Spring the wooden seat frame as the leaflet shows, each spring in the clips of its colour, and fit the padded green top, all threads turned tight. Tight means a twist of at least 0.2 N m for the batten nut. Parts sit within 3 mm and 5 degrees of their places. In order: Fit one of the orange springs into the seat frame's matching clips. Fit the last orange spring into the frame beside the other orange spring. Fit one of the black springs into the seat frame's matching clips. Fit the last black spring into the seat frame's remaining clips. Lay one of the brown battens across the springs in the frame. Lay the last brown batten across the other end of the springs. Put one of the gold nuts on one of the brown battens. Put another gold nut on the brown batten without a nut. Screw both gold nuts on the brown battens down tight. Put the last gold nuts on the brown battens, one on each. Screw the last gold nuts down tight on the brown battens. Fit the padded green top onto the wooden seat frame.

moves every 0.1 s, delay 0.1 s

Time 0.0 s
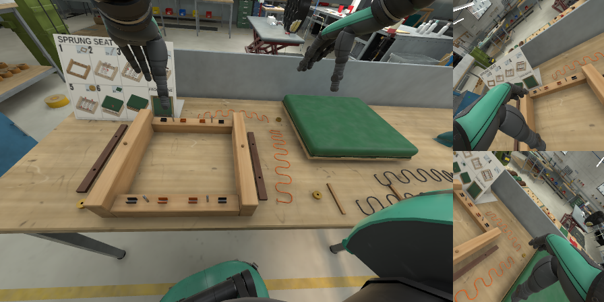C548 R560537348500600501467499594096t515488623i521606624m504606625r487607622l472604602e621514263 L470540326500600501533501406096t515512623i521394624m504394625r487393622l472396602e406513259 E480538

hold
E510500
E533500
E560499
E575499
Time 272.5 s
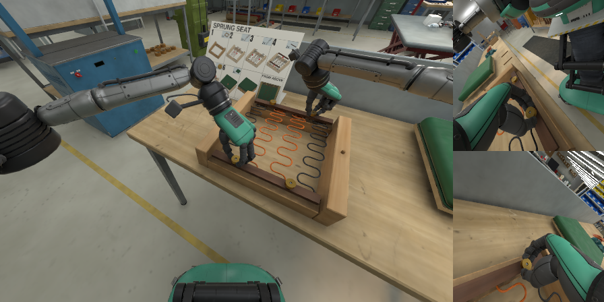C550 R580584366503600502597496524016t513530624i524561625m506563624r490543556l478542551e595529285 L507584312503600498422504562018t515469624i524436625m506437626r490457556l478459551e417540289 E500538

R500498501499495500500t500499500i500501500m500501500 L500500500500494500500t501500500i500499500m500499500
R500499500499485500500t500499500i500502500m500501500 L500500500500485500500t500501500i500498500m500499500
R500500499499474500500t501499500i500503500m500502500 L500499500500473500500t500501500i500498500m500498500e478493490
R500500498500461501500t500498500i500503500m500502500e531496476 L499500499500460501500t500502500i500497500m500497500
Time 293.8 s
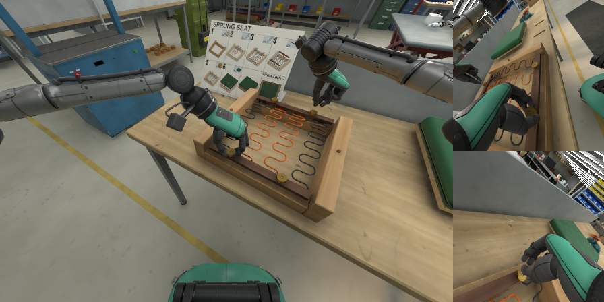C550 R584577370504600502598496520004t515537624i524556625m506557626r490540566l479539559e593531286 L504584318503600499400503509016t524468624i524437625m504438625r490458557l478458552e405532283 E500538

Lt500502500i500498500m500498500
Lt500502500i500498500m500497500
Lt498507500i500494500m500494500r500500501l500501501
Lt495508500i500490500m501491500r500501504l501502503
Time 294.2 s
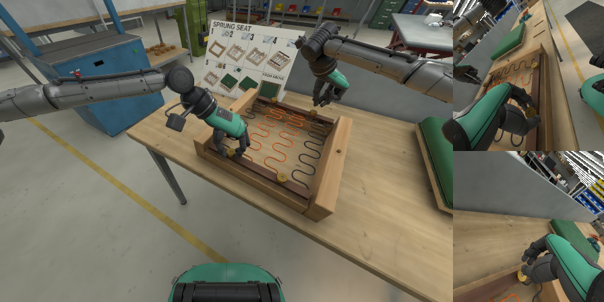C550 R584577370504600502598496520004t515537624i524556625m506557626r490540566l479539559e593531286 L504584318503600499401503510023t524472624i524434625m504434625r490459558l478459552e405532283 E500538

Lt493506500i500490500m501494500l500500503
Lt494503500i500495500m501498500r500500506l501501505
L499498500t496501500i500500501
R498496500500500502500 L499492500t495500500i500501500r500500504l501502504
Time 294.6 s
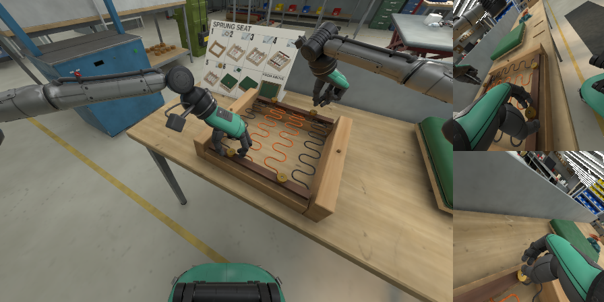C550 R584577370504600502598496520004t515537624i524556625m506557626r490540566l479539559e593531286 L504584318503600499401503510036t519478624i524425625m505428625r490460563l478460557e405532283 E500538

R497492501500501504500 L499486501t497498500i500499500m501500500l500501502
R496490501499501506500 L499481501500497501500t499493499i499501500m501502500r499500500l500500501
R495489501499501507500 L498480501500492502500t500490498i499503500m500504499r500500497l500500497
R494487501499502509500 L496483502500487504500t500501500i500501500m500499500r500500501l501500500
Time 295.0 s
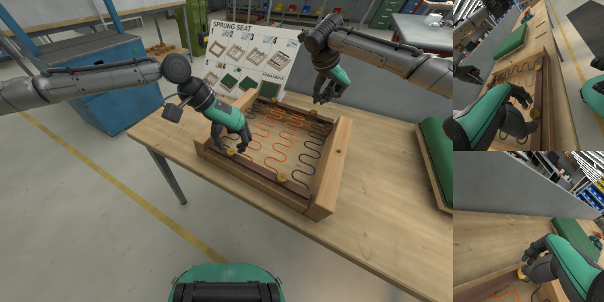C550 R582574370496600501598504519004t515537624i524556625m506557626r490540566l479539559e592530286 L503577319502600500400502505029t516472624i523427625m506430625r490460565l479461559e404529283 E500538

R494485502499502510500 L494487504500484506500t499505501i500502500m500498501l500500501
R494485502499502511500 L492490506500482506500r500500502l500500502e499479496
R494486502499502512500 L492491506499482506500
R494486501499502513500 L492492506499482506500
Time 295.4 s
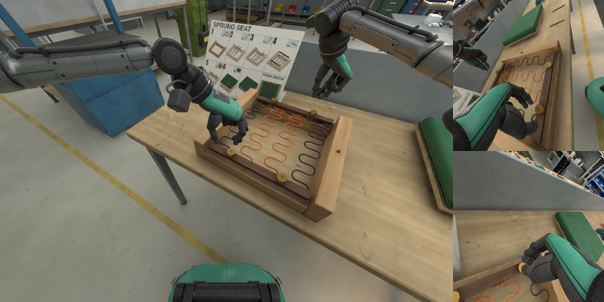C550 R579568371480598499597520516004t515537624i524556625m506557626r490540566l479539559e591528287 L500573321494600498402494480033t515477624i523429625m506428625r490460566l479461560e403521281 E500538

R494486501499502512500 L492493506498482506500
R494486502499501511500 L492493506498482506500
R493487502499501511500 L492493506498482506500
R494487501500502510500 L492494506497481505500
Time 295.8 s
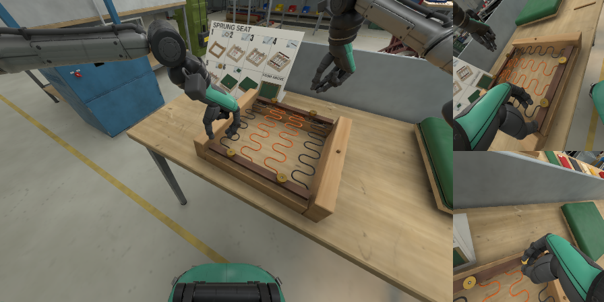C550 R575562372463593498592536514004t515537624i524556625m506557626r490540566l479539559e589526288 L496570323487599493412485455034t515477625i523429625m506428625r490460566l479461560e404516280 E500538

R495488501500502508500 L492494506497481505500
R495490501500501506500 L492495506496482505500e506487501
R495492501500500505500 L492495506496482505500e508486500
R498495501500500503500 L492494506496482505500
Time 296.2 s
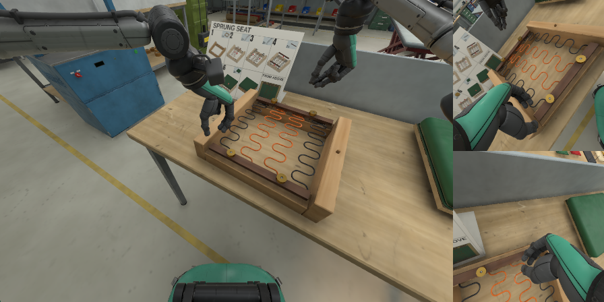C550 R573558373455589499589545512004t515537624i524556625m506557626r490540566l479539559e588525288 L493568326483597484426477436034t515477625i523429625m506428625r490460566l479461560e406513280 E500538

R500499500 L492496506495482505500
R500498500 L492494507496482504500
L491496506495482503500
L491496506495482503500
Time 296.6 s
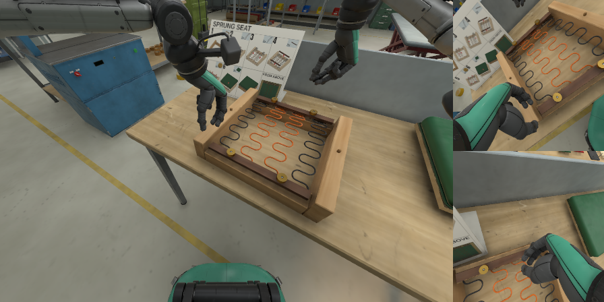C550 R573557372453588499588546512004t515537624i524556625m506557626r490540566l479539559e587524288 L489565328484595473447469421034t515477625i523429625m506428625r490460566l479461560e409509280 E500538

L491496506495482503500
L492496506495482503500e506494501
L492496506494482502500e506492500
L491495506494482502500e505494500
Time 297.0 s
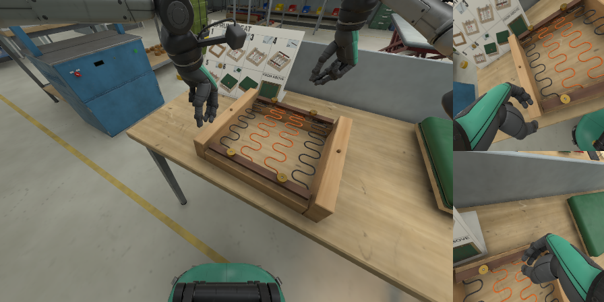C550 R573557372453588499588546512004t515537624i524556625m506557626r490540566l479539559e587524288 L486564330489592462471461413034t515477625i523429625m506428625r490460566l479461560e411507281 E500538

L490496505494482501500
L491496506494482501500
L491496506494481501500
L491497505494482500500
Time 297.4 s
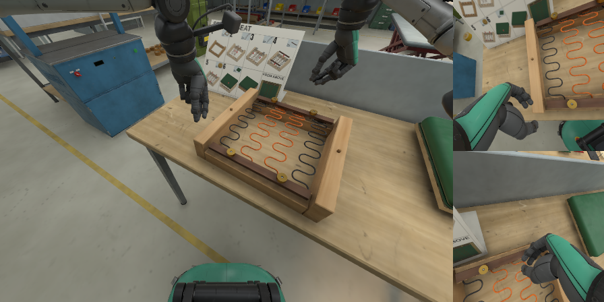C550 R573557372453589499588546512004t515537624i524556625m506557626r490540566l479539559e587524288 L482562332501587451499451413034t515477625i523429625m506428625r490460566l479461560e413505281 E500538

L490497505495482500500
L489496506495482499500
L490496505494482499500e500498499
L490497505494482498500e500497499
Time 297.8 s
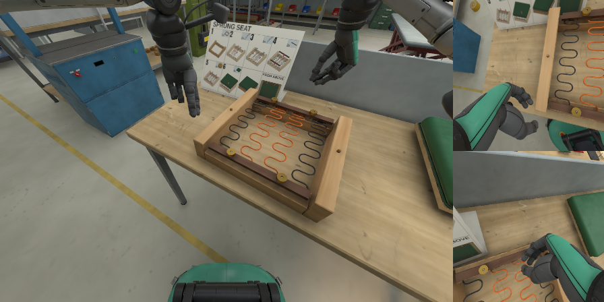C550 R573557372453589499588546512004t515537624i524556625m506557626r490540566l479539559e587524288 L478560334516583447521444420034t515477625i523429625m506428625r490460566l479461560e412505281 E500538

L490497505494482498500e498500499
L489497505495481498500
L490497505495482498500
L489497505495482497500
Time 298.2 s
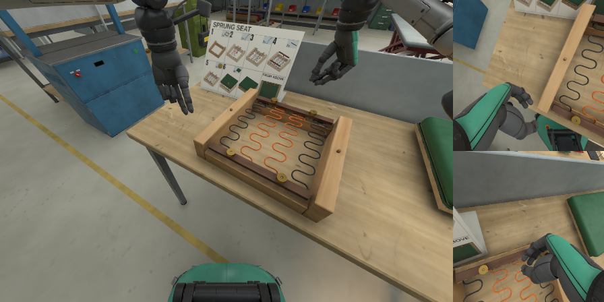C550 R573557372453588499588546512004t515537624i524556625m506557626r490540566l479539559e587524288 L475559337534578447539437433034t515477625i523429625m506428625r490460566l479461560e411506281 E500538

L489497505495482496500
L489497504496482496500
L489497504496482496500
L489497504496481496500e491500494
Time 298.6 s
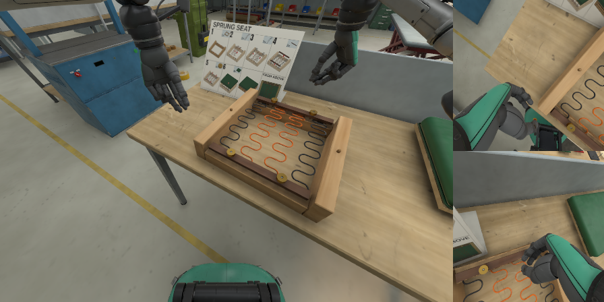C550 R573557372453588499588546512004t515537624i524556625m506557626r490540566l479539559e587524288 L471558339552572454551431449034t515477625i523429625m506428625r490460566l479461560e407508279 E500538

L489497505496481496500e492499494
L489497504497482495500
L488498504497482495500
L488498504498482495500
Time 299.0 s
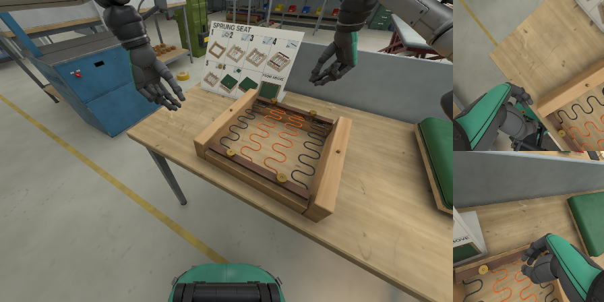C550 R573557373453588499588546512004t515537624i524556625m506557626r490540566l479539559e587524288 L467557341566566465557425465034t515477625i523429625m506428625r490460566l479461560e404508277 E500538

L488498505498482495500
L488498504498482494500
L488499504498482494500
L488500504499483495500
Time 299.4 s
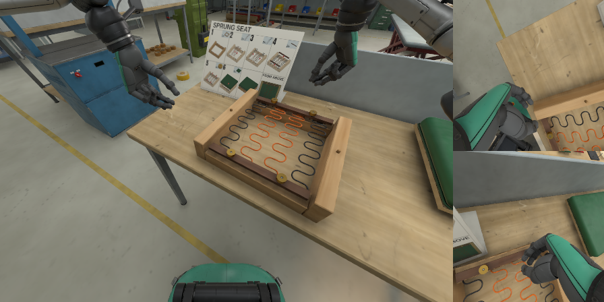C550 R573557373453588499588546512004t515537624i524556625m506557626r490540566l479539559e587524288 L462556344579559483557420483034t515477625i523429625m506428625r490460566l479461560e398510273 E500538

L489501505500484496500e489501489
L492503503500487496500e491501491
L495504501500491497500e493502493
L497504500500495498500
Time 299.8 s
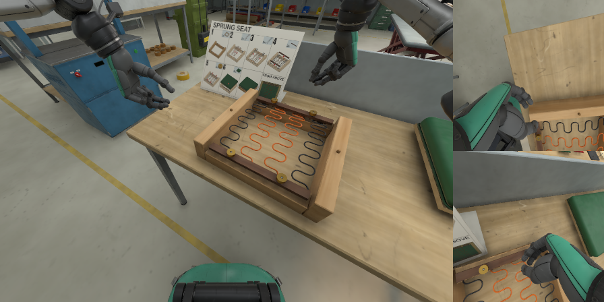C550 R573557372453588499588546512004t515537624i524556625m506557626r490540566l479539559e587524288 L459557346584554500554416496034t515477625i523429625m506428625r490460566l479461560e393511269 E500538

hold
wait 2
Lt500502500i500497500
Lt500516501i501481499m500490500r500500506l500500501
Lt500536497i499466495m500471497r498492526l501500515
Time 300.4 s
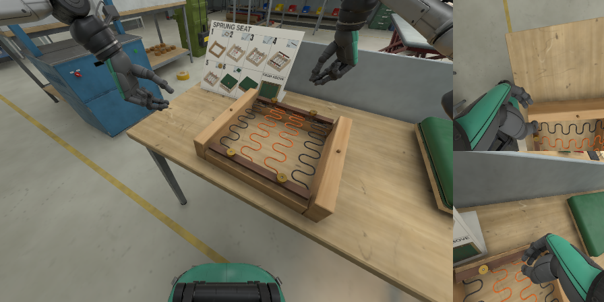C550 R573557372453588499588546512004t515537624i524556625m506557626r490540566l479539559e587524288 L458557347585553502553415497041t515481625i524423625m506427626r490460567l479461560e392512268 E500538

Lt500550487i498452486m498454490r496457547l497479540
Lt499541484i497460483m498457486r497418534l492437539
Lt500526484m498469485r499423514l489417509
Lt501510491i499490493r500450492l493435485
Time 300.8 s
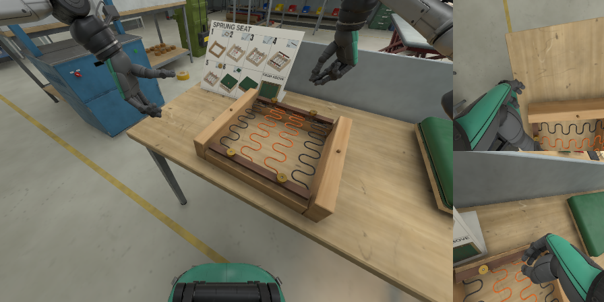C550 R573557372453588499588546512004t515537624i524556625m506557626r490540566l479539559e587524288 L458557347585553502553415497096t514532611i521373609m505376613r487389614l471405605e392512268 E500538

Lt501504495r501485493l498471480
Lr500492495l501492491
Rt500498501i500504501 Lt500501499l501497496
Rt500481503i502523502m501513502r500500506l500500502
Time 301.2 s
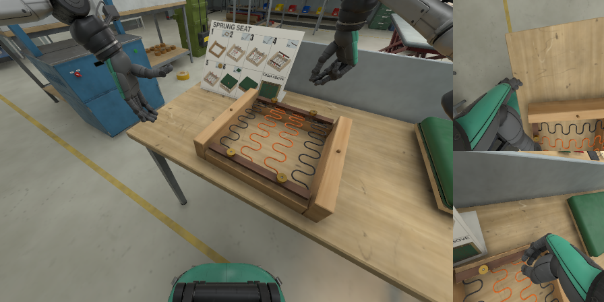C550 R573557372453588499588546512005t515537624i524557625m506557626r490540566l479539559e587524288 L458557347585553502553415497096t515536606i521370607m504370608r487370605l470377586e392512268 E500538

Rt498458500i501549496m501539500r499508526l501499515
Rt498440489i501557488m499556492r495545548l497519540
Rt498447482i497546483m498555483r494580535l492561539
Ri496529484m497534485r496576513l489582512
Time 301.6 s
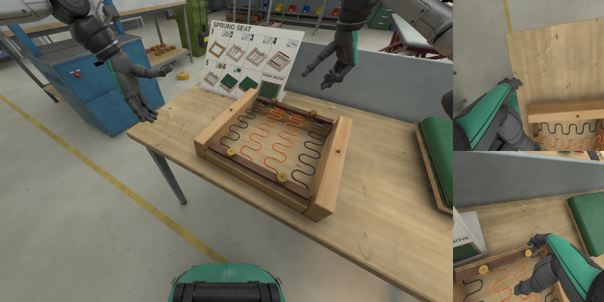C550 R573557372453588499588546512096t513479619i525616617m506611620r483579615l476557600e587524288 L458557347585553502553415497096t515536606i521370607m504370608r487369605l470376585e392512268 E500538

Rt501485488i496514490r504550491l493564488
Rt502494494m499509494r504519492l499529482
Rr503509495l501509491
Rm500504497l500505494 B499498498
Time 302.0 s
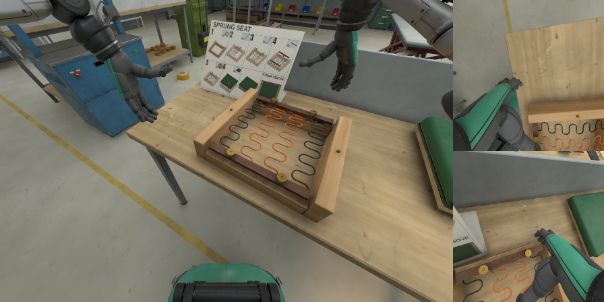C550 R573557372453589499588546512096t514464607i521629607m504628610r487628606l470621588e587524288 L458557347585553502553415497096t515536606i521370607m504370608r487369605l470376585e392512268 E500538

B497490493
B495479485
B492468478
B489460471
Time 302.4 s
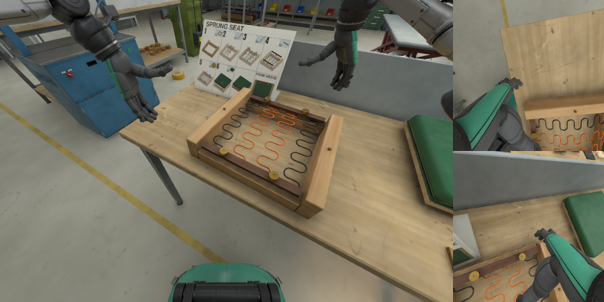C550 R573557372454589499588546512096t515464606i521630607m504630608r488631605l470623586e586524289 L458557347585553502553415497096t515536606i521370607m504370608r487369605l470376585e391512267 E500538

B486452468
B484447464
B483446461
B483447460
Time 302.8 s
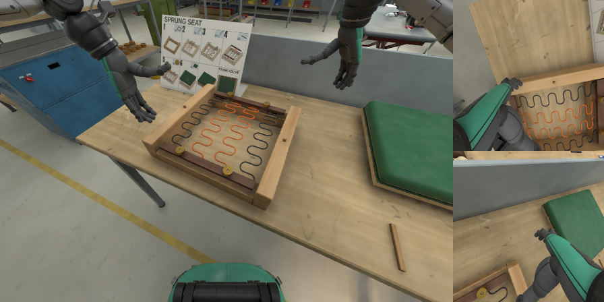C551 R573557369454589499588546512096t515464606i521630607m504631608r488631604l470623586e586524284 L458557343585553502553415497096t515536606i521370607m504370608r487369605l470376585e387511260 E500538

B485451462
B488456466
R496502498 B490463472
R496500495 B492472479
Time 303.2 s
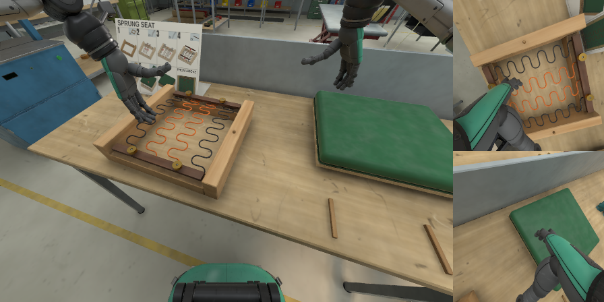C550 R573557369453588499588547512096t515464606i521630607m504631608r488631604l470623586e587524284 L458557343585553502553416497096t515536606i521370607m504370608r487369605l470376585e387511260 E500538

R497499494 B495482486
B498491493
B500492494
B500483487
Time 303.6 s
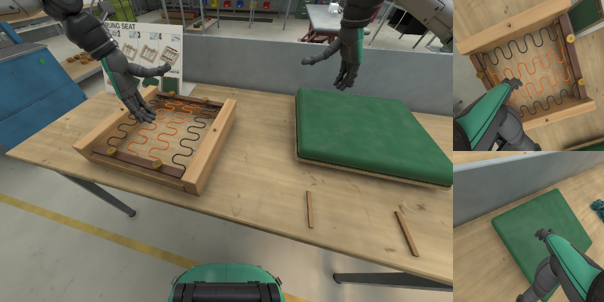C550 R573556369453588499588547512096t515464606i521630607m504631608r488631604l470623586e591524283 L458556343585553502553416497096t515536606i521370607m504370608r487369605l470376585e390511262 E500538

B500468477
B499455468
B498446462
B498441458
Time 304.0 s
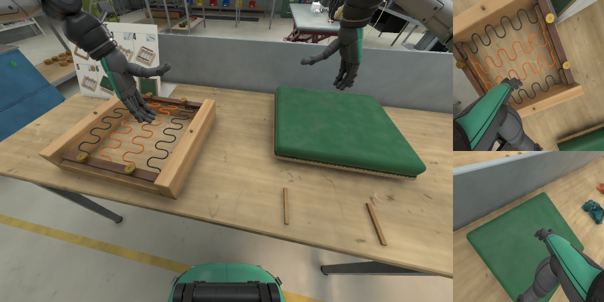C550 R573557369454589499588546512096t515464606i521630607m504631608r488631604l470623586e591524282 L458557343585553502553415497096t515536606i521370607m504370608r487369605l470376585e390511261 E500538

B498440457
B498442458
B498447461
B499454466
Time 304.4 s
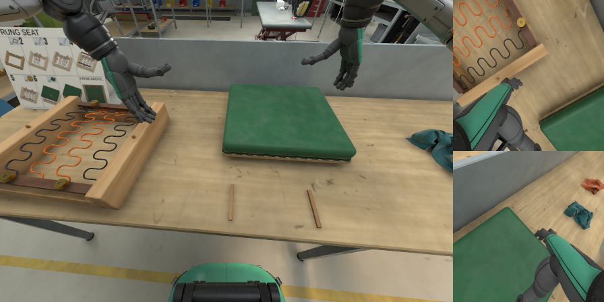C550 R573557369453588499588546512096t515464606i521630607m504631608r488631604l470623586e587524283 L458557343585553502553415497096t515536606i521370607m504370608r487369605l470376585e386511260 E500538

B499464473
R496500496500500500500 B500477482
B500490492
R494499497
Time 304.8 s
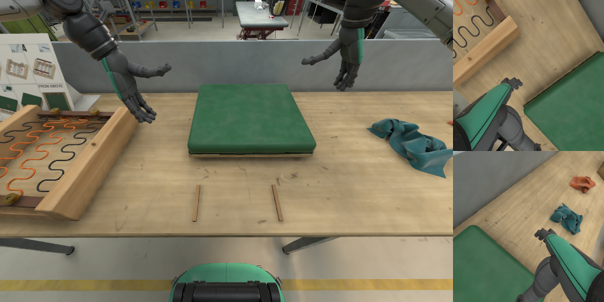C550 R573557369453588499587547512096t515464606i521630607m504631608r488631604l470623586e590524282 L458557343584554502554416497096t515536606i521370607m504370608r487369605l470376585e389511262 E500538

hold
hold
hold
hold
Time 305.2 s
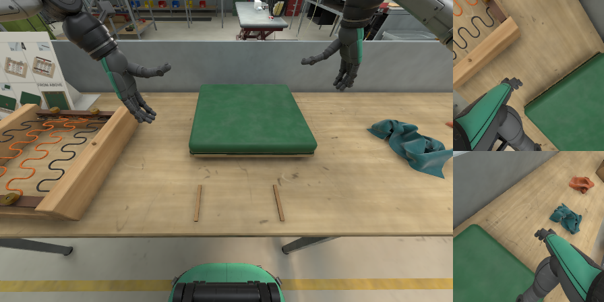C550 R573556369453588499588546512096t515464606i521630607m504631608r488631604l470623586e592524282 L458557343585553502553415497096t515536606i521370607m504370608r487369605l470376585e391511262 E500538

hold
hold
hold
hold
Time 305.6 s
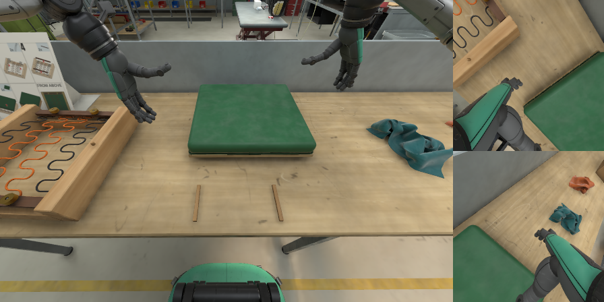C550 R573556369453588499588547512096t515464606i521630607m504631608r488631604l470623586e591524282 L458557343585553502553415497096t515536606i521370607m504370608r487369605l470376585e391511262 E500538

hold
R497501497500501504500 L506500505
R493502497499501508500 L511499513
R491503498499502512500 L517498521
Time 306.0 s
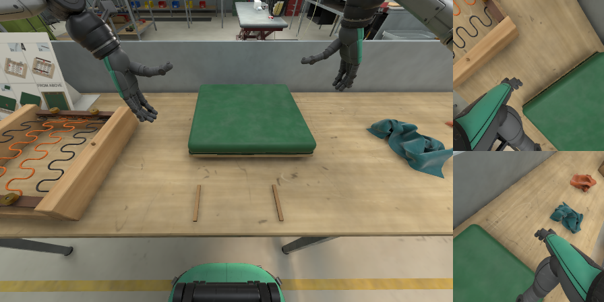C550 R571556369449586499585551511096t515464606i521630607m504631608r488631604l470623586e591525283 L460556346585553502553415497096t515536606i521370607m504370608r487369605l470376585e393511265 E500538

R489503499499502516500 L521497526
R489503498498503518500 L526496531
R488504498498503519500 L528495534
R488503498499503518500 L526497532
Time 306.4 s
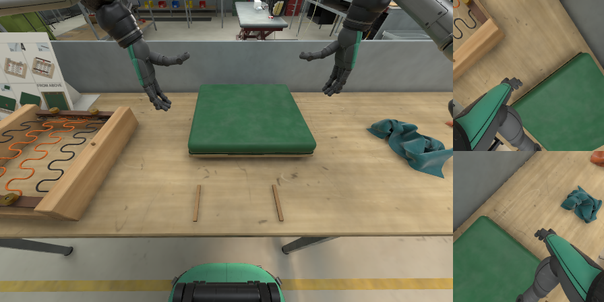C550 R567557370432573499573568507096t515464606i521630607m504631608r488631604l470623586e591527283 L469555357585553501553415497096t515536606i521370607m504370608r487369605l470376585e402510273 E500538

R488503497499502517500 L522500527
R489502497500502514500 L516507518
R491503496500502511500 L510511510e532510517
R494501496500501506500 L504509504e522508510
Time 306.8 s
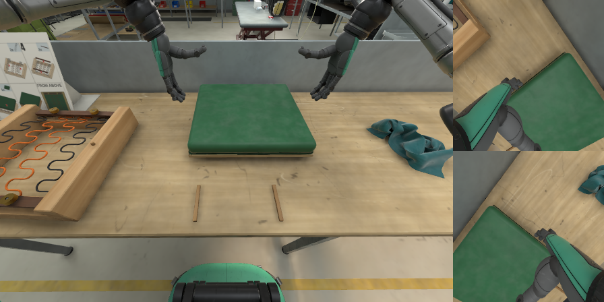C550 R561557370417556501556583504096t515464606i521630607m504631608r488631604l470623586e591530283 L478556368585553501553415497096t515536606i521370607m504370608r487369605l470376585e418512283 E500538

hold
R499500496 L500501497500499500500
hold
hold
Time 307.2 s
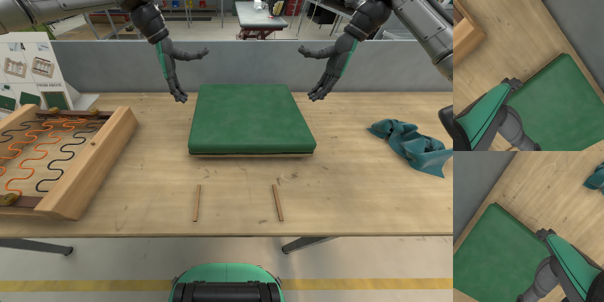C550 R561557370415553501553585503096t515464606i521630607m504631608r488631604l470623586e592531283 L479557370585553502553415498096t515536606i521370607m504370608r487369605l470376585e420512284 E500538

hold
hold
R499501495 L499500496
R499502495
L500501496
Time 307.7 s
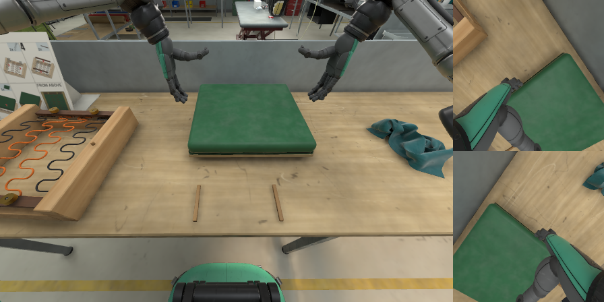C550 R561557370415553501553585503096t515464606i521630607m504631608r488631604l470623586e592532283 L478557369585553502553415498096t515536606i521370607m504370608r487369605l470376585e420512284 E500538

hold
hold
hold
R499511499 L501509501
R498522502 L503520504
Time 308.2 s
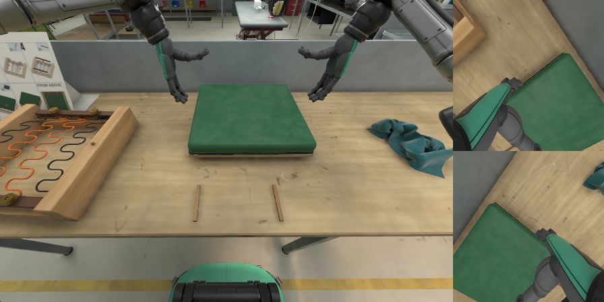C550 R561557370415553501553585503096t515464606i521630607m504631608r488631604l470623586e592532282 L479557369585553502553415498096t515536606i521370607m504370608r487369605l470376585e420512284 E500538

R498536502 L504533504500500501500
R498543501 L502541502
R499545498500501500500 L501542498
R499541496 L500539496
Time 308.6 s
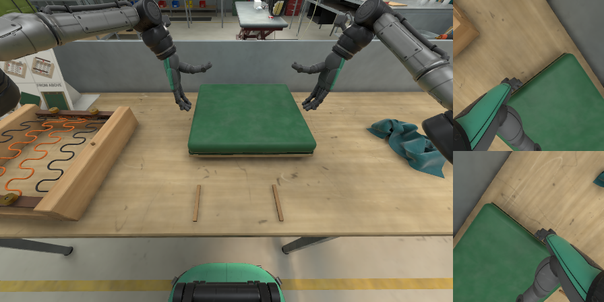C550 R560573372415553501553585503096t515464606i521630607m504631608r488631604l470623586e591539283 L480572372584554502554416498096t515536606i521370607m504370608r487369605l470376585e422520286 E500538

R500533495e488509505 L499531496
R499524496e486503506 L499522496
R500512496 L499511497
hold
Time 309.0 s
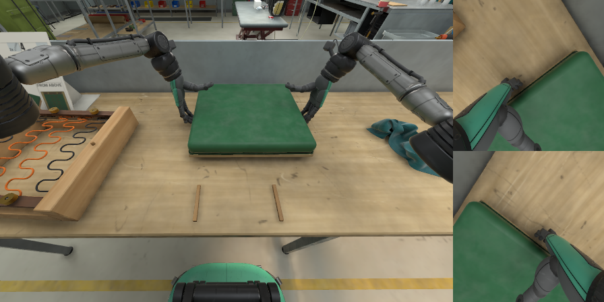C550 R560585373415553501553585503096t515464606i521630607m504631608r488631604l470623586e591543282 L480583372585553502553415498096t515536606i521370607m504370608r487369605l470376585e422524287 E500538

hold
hold
R499500496
R498500496 L501500496
R493500495 L506499495
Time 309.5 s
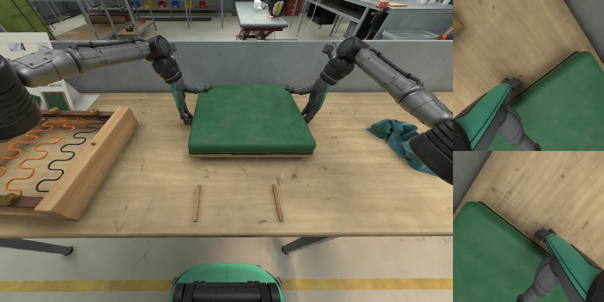C550 R560586373415553502553585503096t515464606i521630607m504631608r488631604l470623586e591543282 L480584372584554502554416498096t515536606i521370607m504370608r487369605l470376585e422525287 E500538

R488499495 L510499495
R486499495 L513499496501500500500e520504506
R486500496 L514500497
R487500497 L513499497
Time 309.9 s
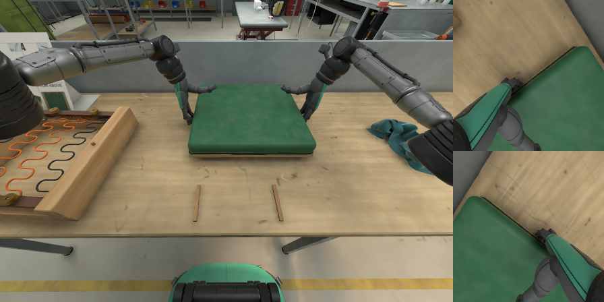C550 R556586372415553502553585503096t515464606i521631606m504631608r488631604l470623586e591544282 L484584372584554502554416497096t515536606i521368606m504369608r487369604l470376585e424524288 E500538

R486498497 L514498496m500501501
R489495496i500495504l500501499 L511494496i501506504
R491491496i500493506l500501498 L508491496i501508506r501504503
R492488496i501491508r500496503l499502498 L507487496i501511508m500504502r501506504
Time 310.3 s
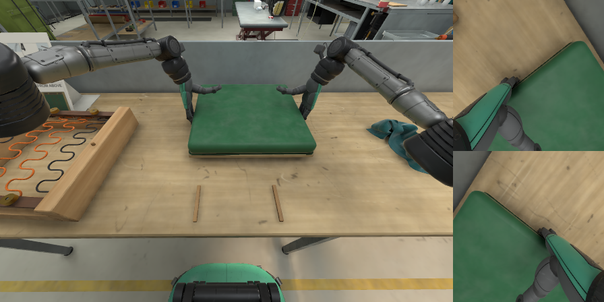C550 R554586372416555502555584502096t515464606i521636602m504631608r487634602l470624585e590544282 L486584372583555503555417498096t515536606i521363601m504366606r487365601l470376585e426524288 E500538

R492483495i501489509 L507483495i500512509m500505503r500507505
R492475494i501487510r500494504l499502497 L507476494i500514510m500506503r500508506
R492468495i500485511m500498501r500493505 L507469494i500515510m500506503r500509506
R491460495i500484512 L507461494i500516511m500507503
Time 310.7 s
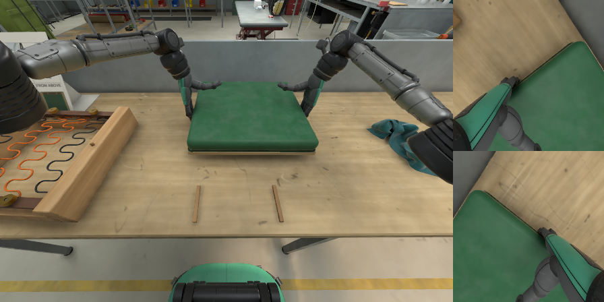C551 R554582372416554502554584502096t515464606i521637601m504632607r487634602l469625583e591542282 L486579372584555503555416498096t515536606i521364602m504367607r487365602l470376584e425522287 E500538

R490455494i500483512r500492505 L506456494i500516511r500509506
R486456489i500482512r500492506l500501498 L503455489i500516511m499506503r500509506e512487501
R480461483i500481512m500498501r500492506l500500499 L498460483i500517511r500509506e503486498
R472470475501500502500i500480512r500492506 L491471474i500517511
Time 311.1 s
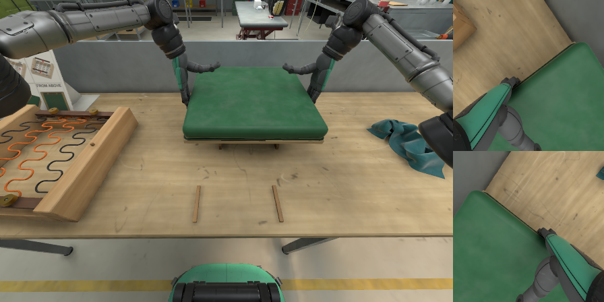C551 R553565370416555502555584502096t515464606i521635603m504630608r488633603l470625584e592536282 L485563370583555503555417498096t515536606i521367604m504370608r487368604l470376584e423513284 E500538

R466479468i500480512r500492505 L485480467i500517511
R462487462i500480512e509506494 L482487463500502497500i500518511r500508505
R461489461501499503500i500480512m500501500r500492505 L482488463i500518511m500503502
R462490461i500480512 L482490463500502497500i500518511e474499482
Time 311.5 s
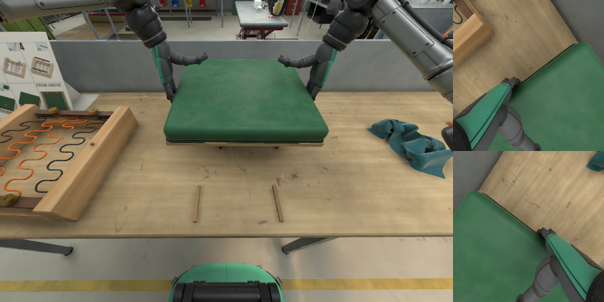C551 R544559359417555504555583502096t515464606i521632605m504629609r488631604l470624585e600538277 L475557359583556502556417497096t515536606i521368605m504371608r487368604l470376584e407509275 E500538

R462491462501500503500 L483491463i500519511r500509506
R462492461i500479513 L483491463500502497500m500502501
R461492461r499492505 L482492463i500520512
R461492462500499504500i500479513l499502497 L482492463500502497500
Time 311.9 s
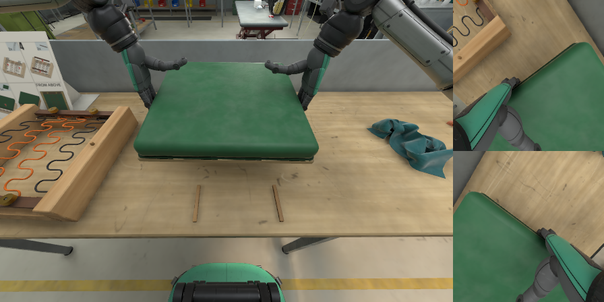C551 R532558345417556505556583501096t515464606i521632605m504630608r488631604l470624585e604540273 L463555346583556502556417497096t515536606i521368605m504371609r487368604l470376584e393509263 E500538

R462492462i500478513 L482492463i500520512r501510506
R462492462i500477513 L483492463500502497500i500521512m500501501e483506479
R463492463500499503500 L484492465e485507480
R466491467l499503496 L487492469i500522513e489507484
